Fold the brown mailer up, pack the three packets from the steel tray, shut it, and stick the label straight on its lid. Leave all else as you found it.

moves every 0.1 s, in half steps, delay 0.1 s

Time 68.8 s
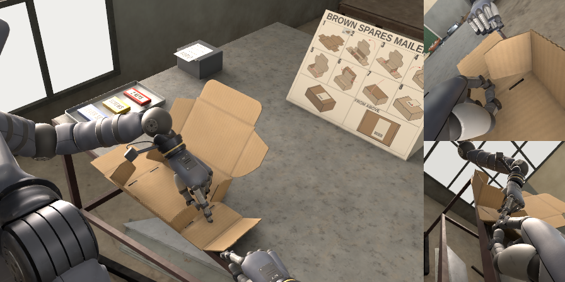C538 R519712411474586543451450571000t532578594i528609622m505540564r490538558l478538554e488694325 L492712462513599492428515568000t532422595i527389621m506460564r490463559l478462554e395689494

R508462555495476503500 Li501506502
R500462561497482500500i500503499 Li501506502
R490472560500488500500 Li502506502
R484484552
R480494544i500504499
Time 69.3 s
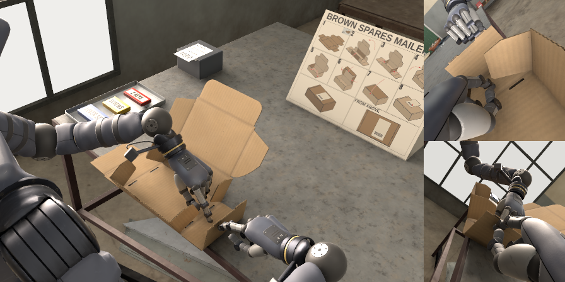C538 R518704426466587536441450564000t532578594i528610621m505540564r490538558l478538554e499692340 L492712462513599492428515568000t532422595i528389621m506460564r490463559l478462554e395689494

R480500535 Li501507502
R482504527
R491504516i500502499
hold
Li502508502
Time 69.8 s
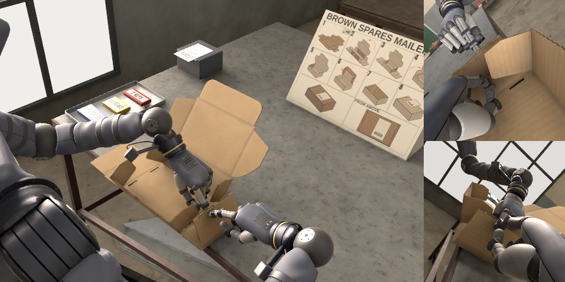C538 R514704432466587537442450564000t532578594i529612621m505540564r490538558l478538554e498694343 L492712462513599492428515568000t532422595i528389621m506460564r490463559l478462554e395689494

Ri500500499
R500502500i500499500
Li501509503
Li501508503
hold
R514502493500498500500i500498501 Li501509503
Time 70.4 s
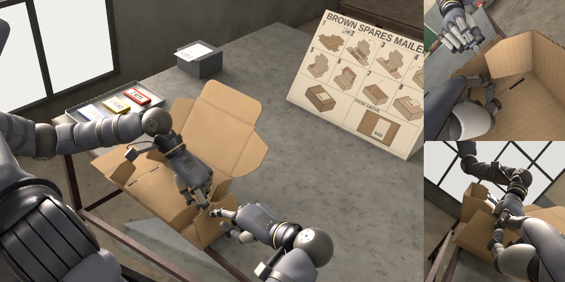C538 R514705431466587537442450564000t532578594i529612620m505540564r490538558l478538554e498694343 L492712462513599492428515568000t532422595i529389621m506460564r490463559l478462554e395689494

R537502482500492500500
R553506472500492500500i500498501
R553518466i500498501 Li501509504
R544526467497500497500 Li501510504
R536524473494500495500 Li501509503
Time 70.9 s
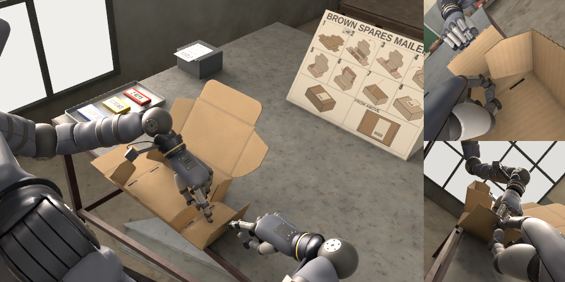C538 R526708424465587535439450562000t532578594i529609622m505540564r490538558l478538554e503690344 L492712462513599492428515568000t532422595i529390622m506460564r490463559l478462554e395689494

R526518483i500501500 L497506500505498504500
R512510492497500497500 L496494502505494504500
L496482502505494504500
L497472503
L485470514504498501500i499498500
